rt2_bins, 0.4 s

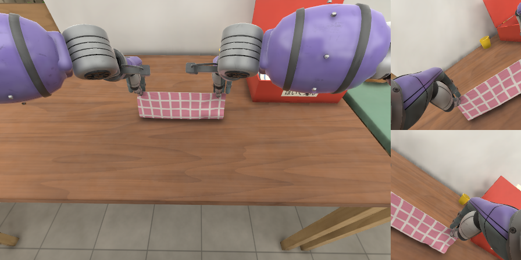R 622 -65 107, 16 -1 -99, 99 -5 16, 0, tips 15 38 125, 22 52 126, 4 51 126, -12 47 122. L 623 159 106, 17 0 -99, -99 0 -17, 0, tips 15 -42 122, 20 -56 125, 4 -53 124, -13 -51 121. Base. Head 0 49. Camera 191 0 427, 66 0 -75, 0 -100 0

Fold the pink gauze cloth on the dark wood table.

0 115 128 114 128 118 125 255 128 128 128 128 128 128 128 128 128 128 128 128 115 128 114 128 119 128 254 128 128 128 128 128 128 128 128 128 128 128 128 128 128 128 128 128
